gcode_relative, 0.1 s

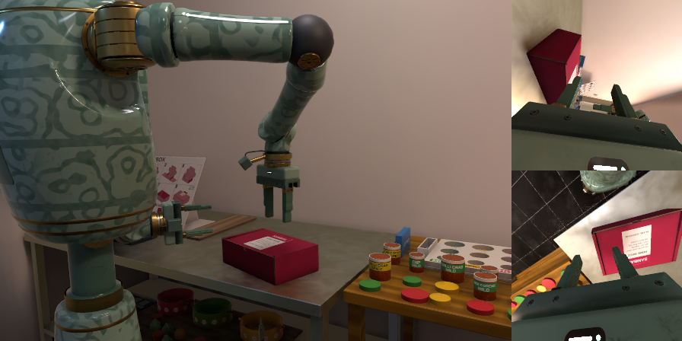R 390 -200 1035, -1 2 -100, 2 100 2, 56. L 324 25 998, 94 -34 0, 0 2 100, 56. Base. Camera -266 -974 1273, 60 79 -12, 79 -61 -4

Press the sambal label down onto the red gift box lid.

M2
